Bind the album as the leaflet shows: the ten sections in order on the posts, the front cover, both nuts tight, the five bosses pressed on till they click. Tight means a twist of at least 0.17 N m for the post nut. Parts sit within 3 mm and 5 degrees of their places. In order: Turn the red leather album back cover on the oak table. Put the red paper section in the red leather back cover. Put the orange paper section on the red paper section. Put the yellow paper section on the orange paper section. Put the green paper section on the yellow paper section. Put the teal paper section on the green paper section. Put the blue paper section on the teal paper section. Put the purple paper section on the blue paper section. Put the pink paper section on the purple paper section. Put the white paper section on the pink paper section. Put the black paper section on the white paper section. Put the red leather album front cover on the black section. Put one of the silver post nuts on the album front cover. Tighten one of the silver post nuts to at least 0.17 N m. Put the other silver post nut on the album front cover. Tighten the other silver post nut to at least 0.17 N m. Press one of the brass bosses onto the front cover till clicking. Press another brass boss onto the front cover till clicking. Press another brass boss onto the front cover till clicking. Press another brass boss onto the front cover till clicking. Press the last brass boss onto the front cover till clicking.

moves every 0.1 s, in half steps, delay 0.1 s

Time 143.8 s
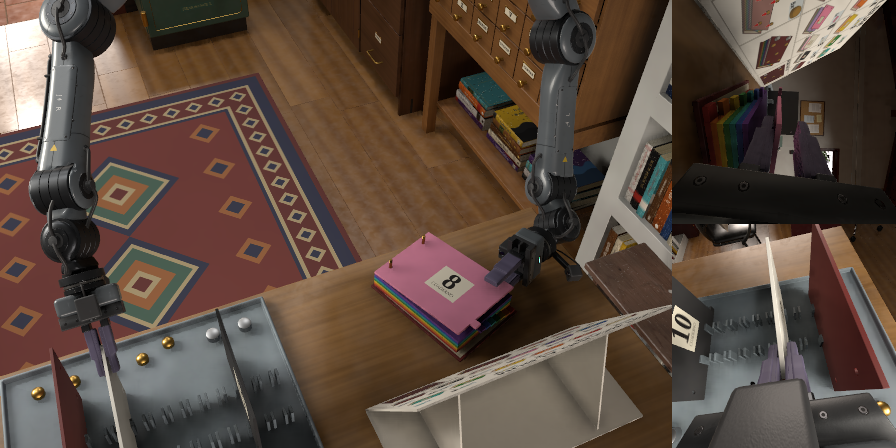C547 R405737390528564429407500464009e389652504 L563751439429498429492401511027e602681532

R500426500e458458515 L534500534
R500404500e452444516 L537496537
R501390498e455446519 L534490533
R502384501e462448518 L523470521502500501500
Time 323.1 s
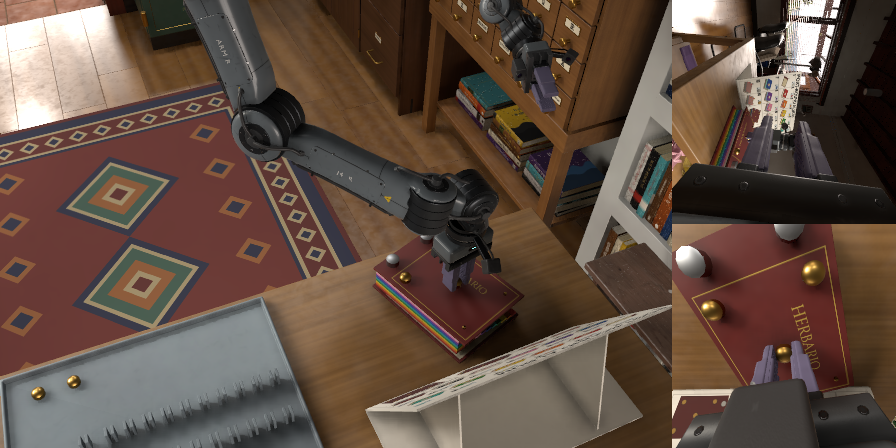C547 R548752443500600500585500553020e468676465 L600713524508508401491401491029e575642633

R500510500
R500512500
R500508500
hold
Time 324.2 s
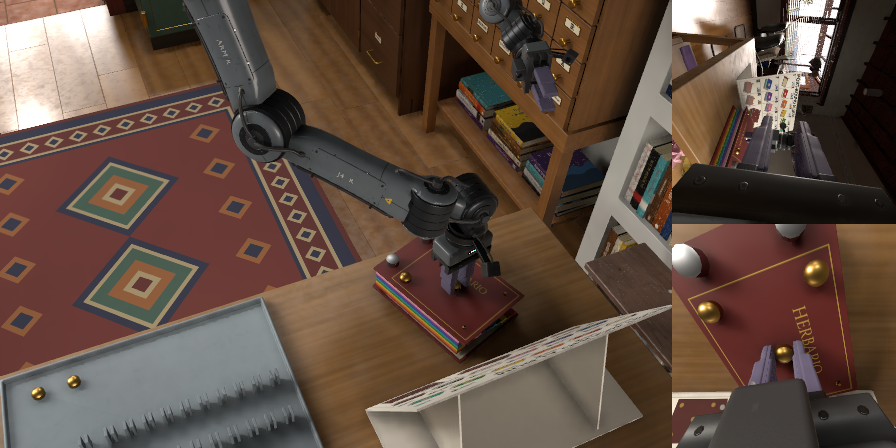C547 R548753443500600500585500553034e469676464 L600713524508508401491401491029e575642633

R496492499
R492482500500502500500
R474474495502506501500
R453470489502512501500
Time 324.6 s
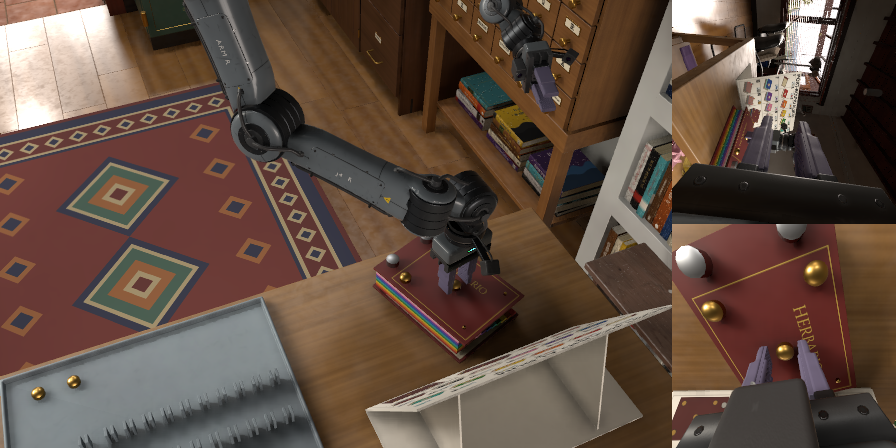C547 R548751442500600500585500553034e468676465 L600713524508508401491401491029e575642633

R430476484500516500500
R414484480500520500500
R399492476500524500500
R389496473499526502500
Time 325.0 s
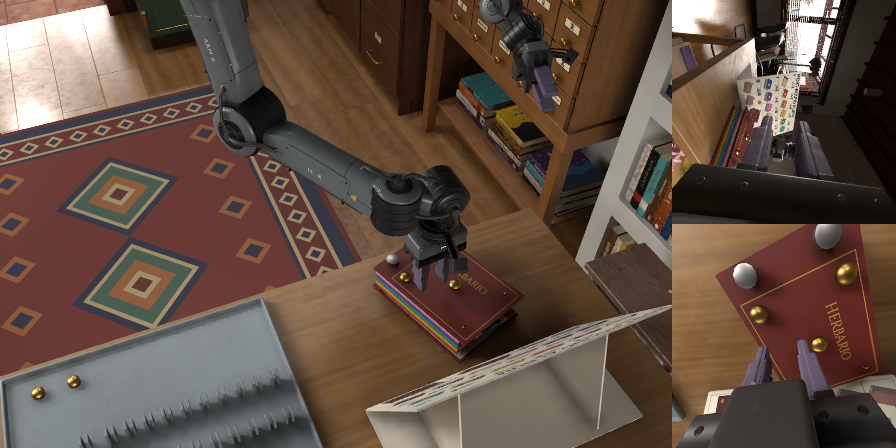C547 R534746439500600500590499543034e458680474 L600713524508508401491401491029e575642633

R385500474499528502500
R385500474500528500500
R383500473500528500500
R383502473499528502500
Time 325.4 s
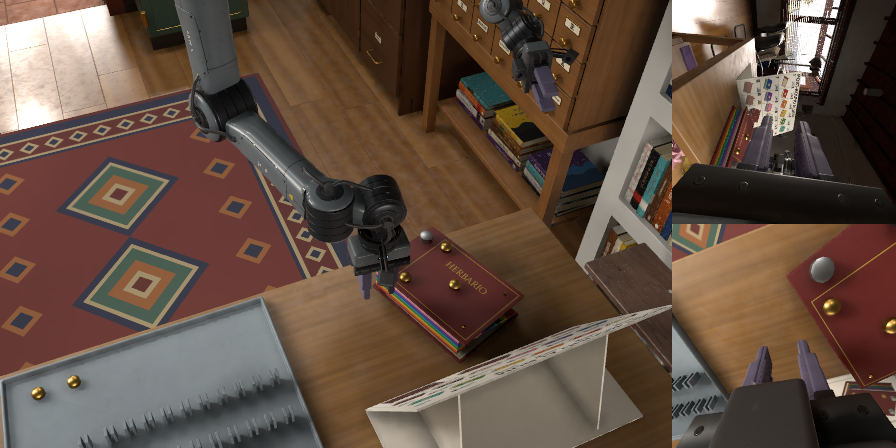C547 R509745433501600500597499523034e446682486 L600713524508508401491401491029e575642633

R385502472499526502500
R385500472499526502500
R385500472500528500500
R385500472500528500500
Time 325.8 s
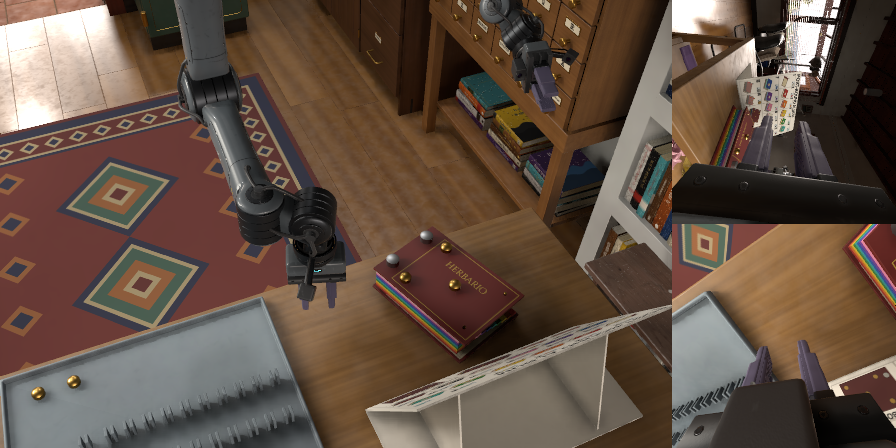C547 R483745427500600500600500502034e441682496 L600713524508508401491401491029e575642633

R385500472499528502500e512496522
R385498472499526502500e518498509
R385498472499526502500e521500493
R386498470500528500500
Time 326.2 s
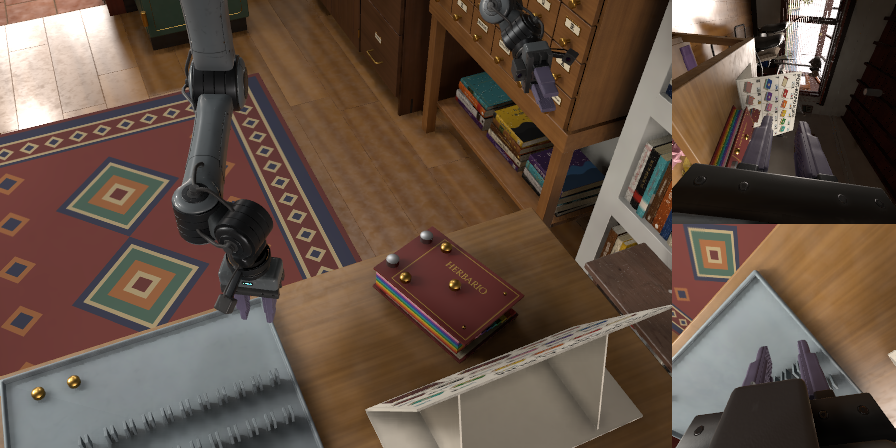C547 R457745421500600500598500481034e444681501 L600713524508508401491401491029e575642633

R386500470500528500500
R386500470499528502500
R384498470499528502500
R383498471499528502500
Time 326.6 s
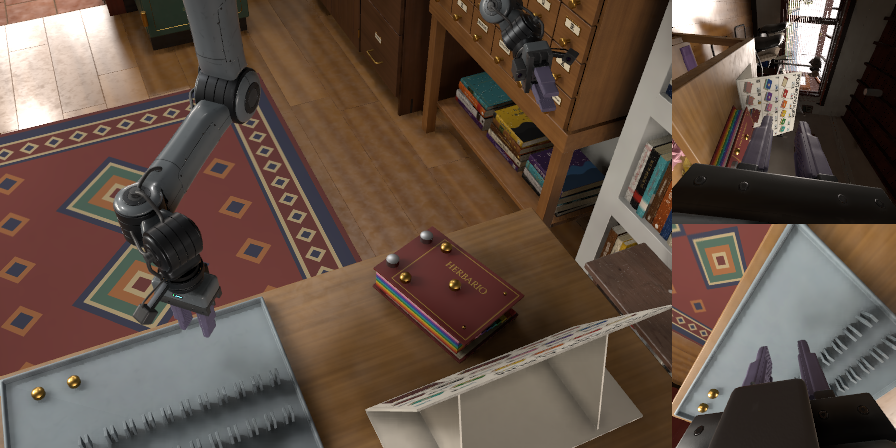C547 R432746415501600500592500461034e448682494 L600713524508508401491401491029e575642633

R385498472499526502500
R385500472499526502500
R394506472500526500500
R405514477500522500500
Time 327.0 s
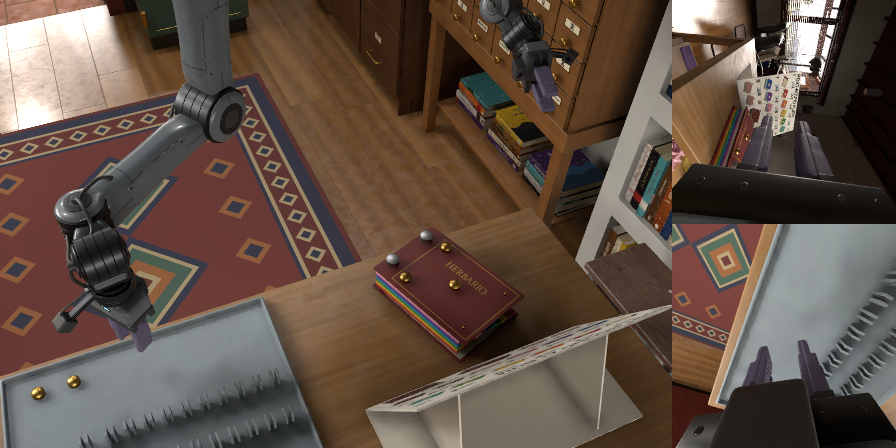C547 R406746409500600500582500443034e440682483 L600713524508508401491401491029e575642633

R422526482499518502500
R437536487499516502500
R446542487499514502500
R449542488498512501500
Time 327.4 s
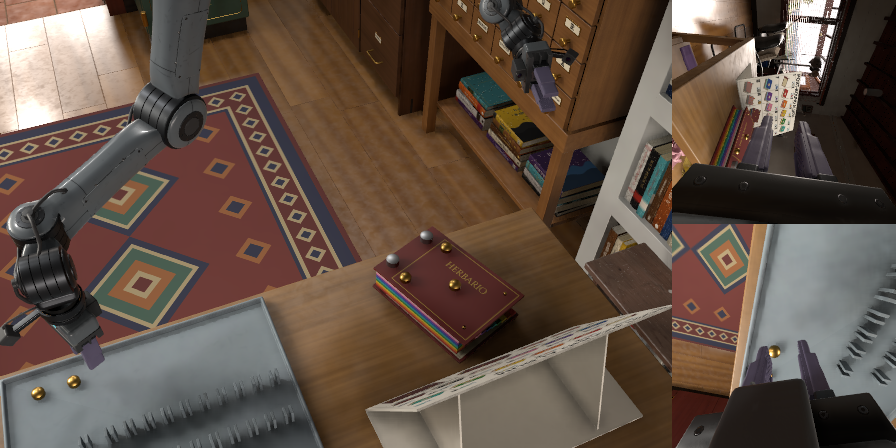C547 R388751405500600501573500431034e425679478 L600713524508508401491401491029e575642633

R459532491498508499500
R473522494500506500500
R489510495
R498504499
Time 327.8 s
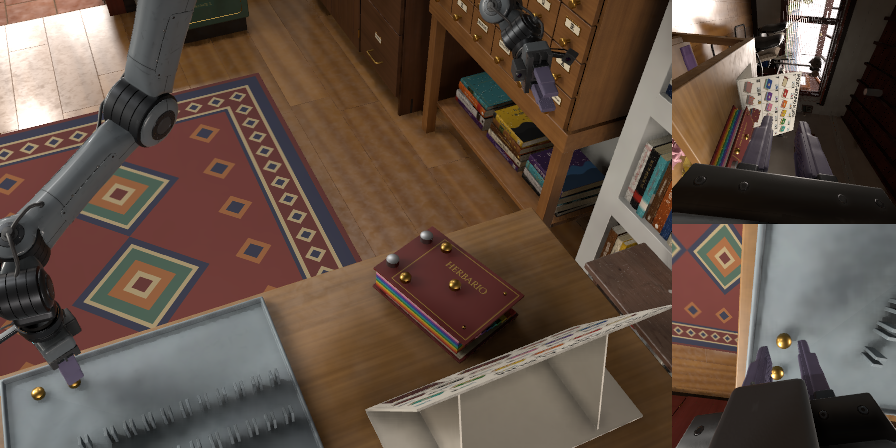C547 R379758403500600500567500426034e415676475 L600713524508508401491401491029e575642633

hold
hold
R500508500
R501518502
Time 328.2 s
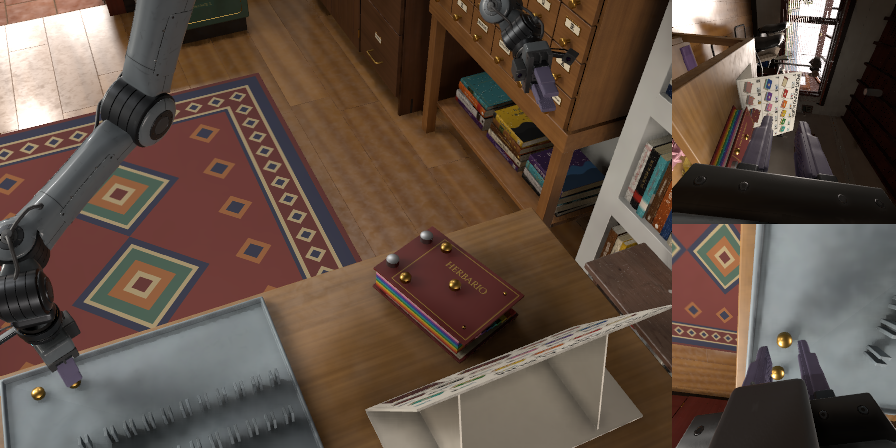C547 R379759403500600500567500426034e414675475 L600713524508508401491401491029e575642633

R501526502
R502530501
R501526498
R500518500
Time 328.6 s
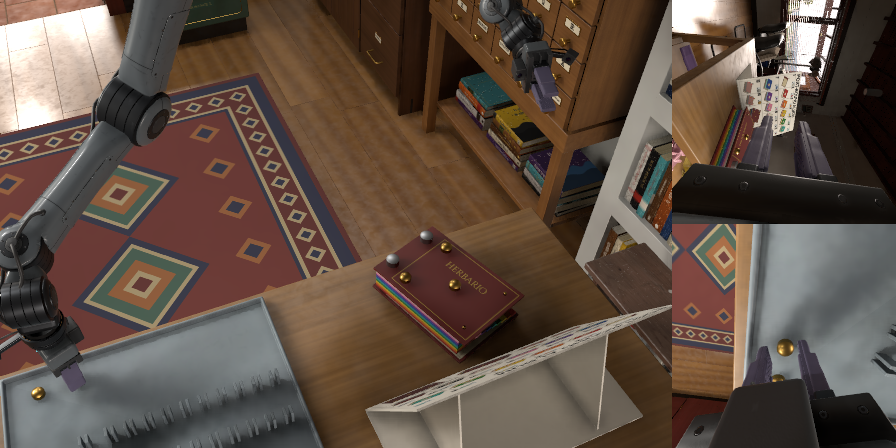C547 R379765403500600501567500426034e412674474 L600713524508508401491401491029e575642633

hold
R500502500
hold
R500500500
R500500500500500500466
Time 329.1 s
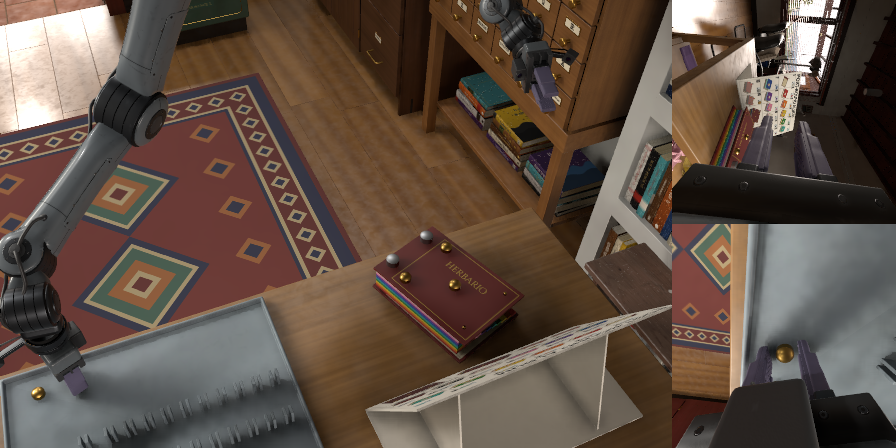C547 R379767403500600500567500426034e412674474 L600713524508508401491401491029e575642633

hold
hold
hold
hold
hold
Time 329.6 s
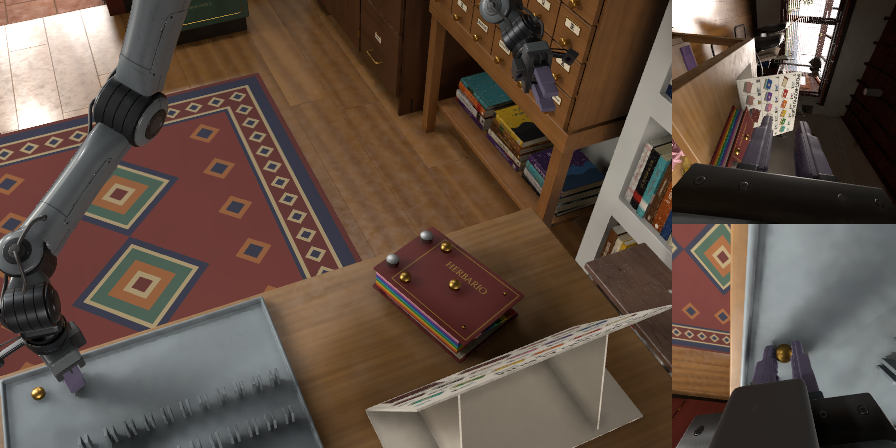C547 R379767403500600500567500426020e412674474 L600713524508508401491401491029e575642633

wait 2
R500498500e510504503
R502488501e511506505
R506478500
R514460502500498500500
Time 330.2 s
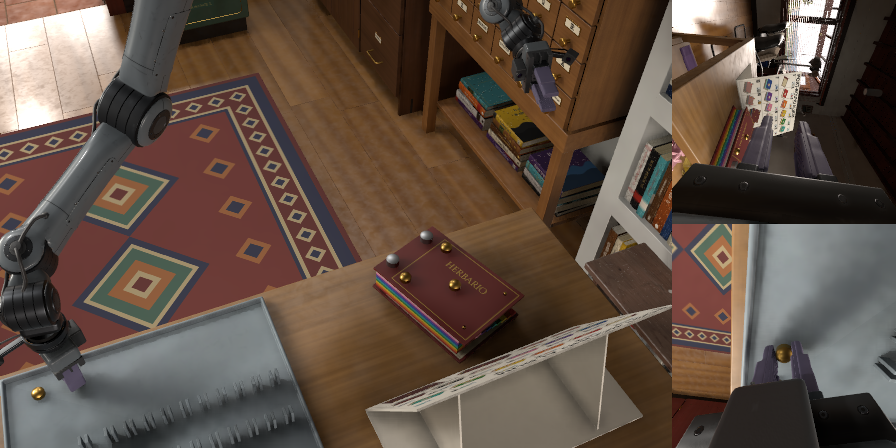C547 R380765403500600500567500426020e413675474 L600713524508508401491401491029e575642633

R529444502500494500500
R542438506500490500500
R552438506501490498500
R567448506501488498500
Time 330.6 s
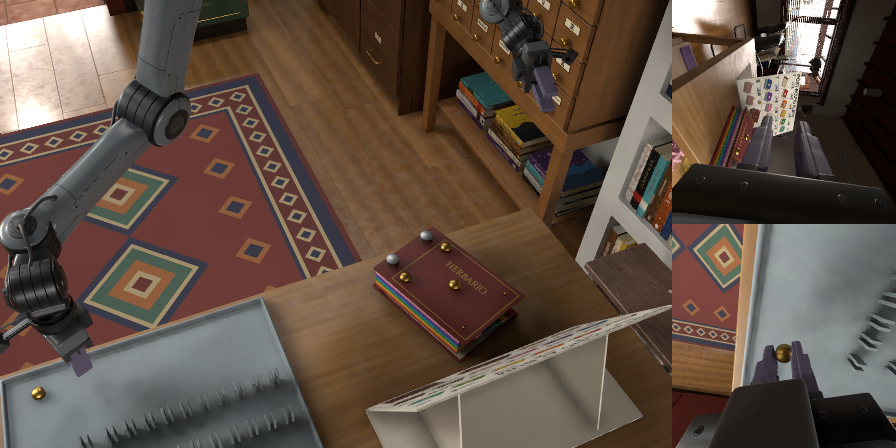C547 R386752404500600499571500430020e420678478 L600713524508508401491401491029e575642633

R581460508502484501500
R597478511502480501500
R611492510502476499500
R620500511501474498500
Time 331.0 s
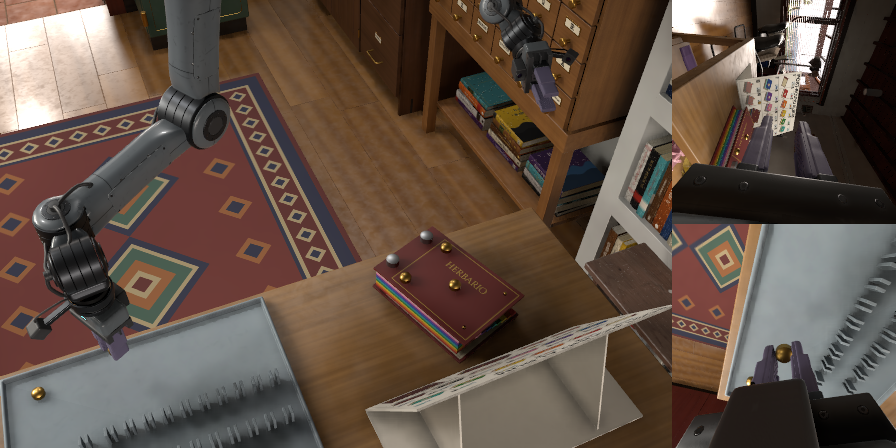C547 R405745406500600500580500439020e436681479 L600713524508508401491401491029e575642633

R621502511500476500500
R619502513500476500500
R619502513501476498500
R620500511501476498500
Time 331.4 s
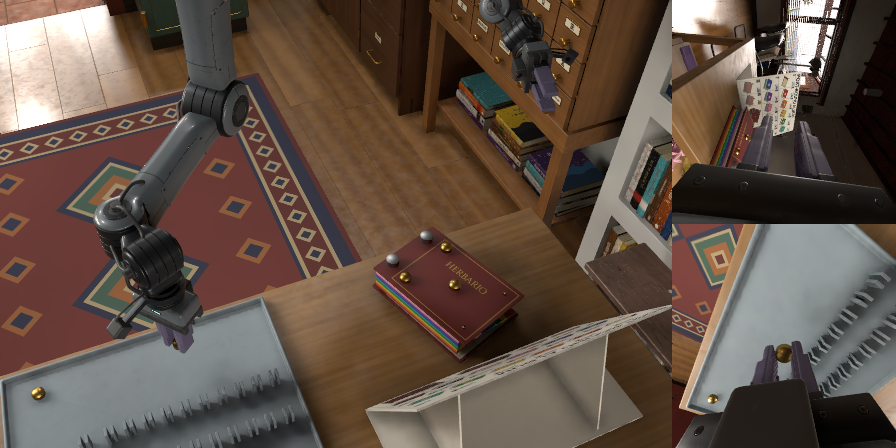C547 R432745408499600500590501456020e444682487 L600713524508508401491401491029e575642633

R620500511501474498500
R619502513501474498500
R617502512500476500500
R618500510500476500500
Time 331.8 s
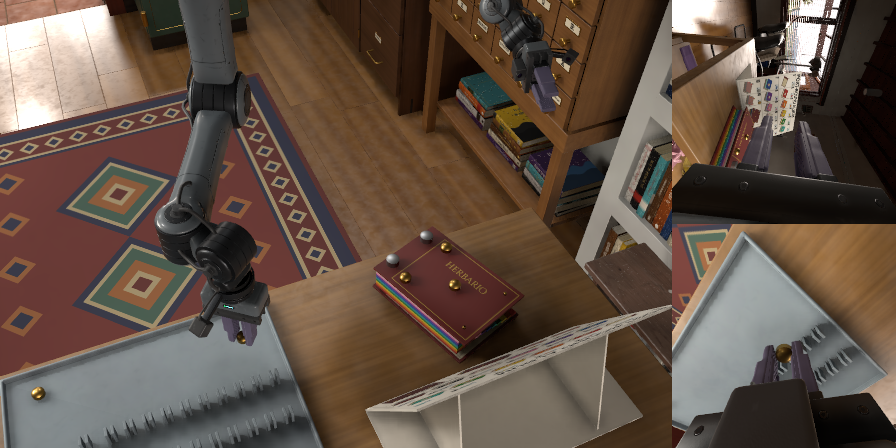C547 R458745411500600500596500474020e445682491 L600713524508508401491401491029e575642633

R620500511501476498500
R620500511501476498500
R619500513501476498500
R620500511501476498500
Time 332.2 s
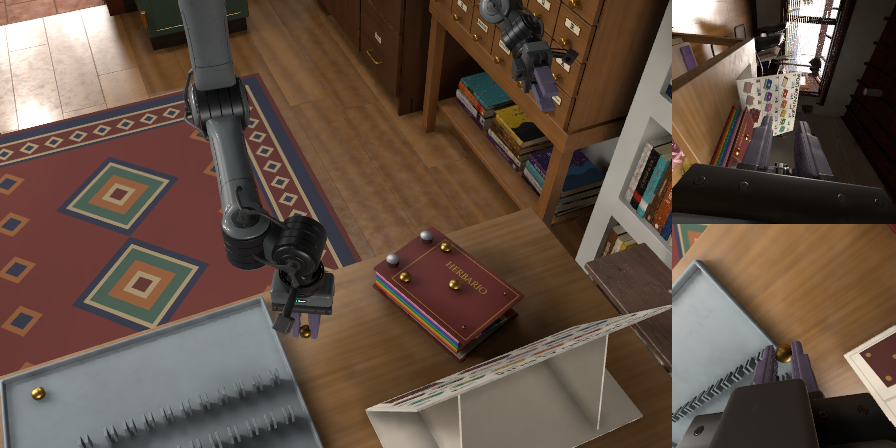C547 R484745413499600500600501492020e445682486 L600713524508508401491401491029e575642633

R620500511500476500500e524496459
R617500512500476500500
R618500515501474498500
R618498510501476498500
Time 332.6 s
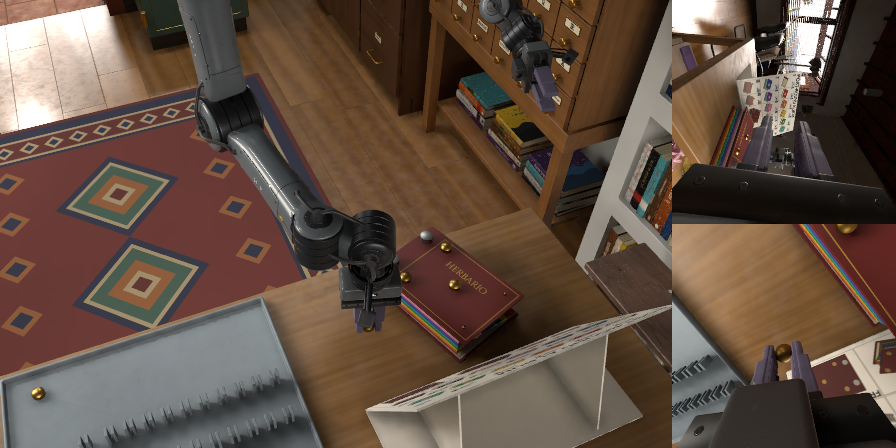C547 R511745416499600500599501511020e451681477 L600713524508508401491401491029e575642633

R614498509500478500500
R603502510498478499500
R591504509499480498500
R577504507501484498500
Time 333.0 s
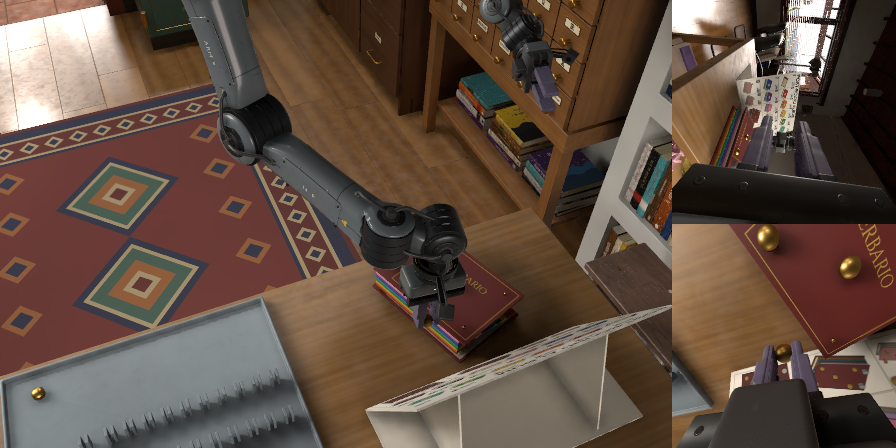C547 R537746419499600500596501529020e465676462 L600713524508508401491401491029e575642633

R571504507501486498500
R554504507501490498500
R536502504500492500500
R516500502
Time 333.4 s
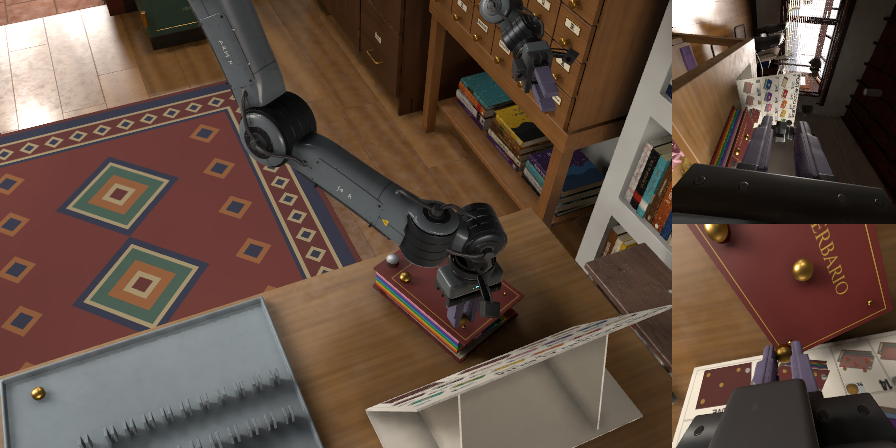C547 R549747420500600500593500537020e474671456 L600713524508508401491401491029e575642633

hold
R500500500
hold
hold
hold
